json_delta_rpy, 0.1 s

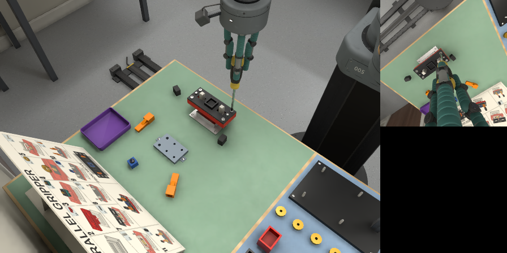R 358 -245 237, 1 0 -100, -10 100 0, 31. Base. Camera 840 80 809, -40 -41 -82, -69 73 -3

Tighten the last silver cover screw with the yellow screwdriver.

{"arm": {"position": {"x": 0.1, "y": -0.1, "z": 0.9}, "rotation": {"roll": 0.2, "pitch": 0.1, "yaw": -2.7}, "grip": 0.17}}
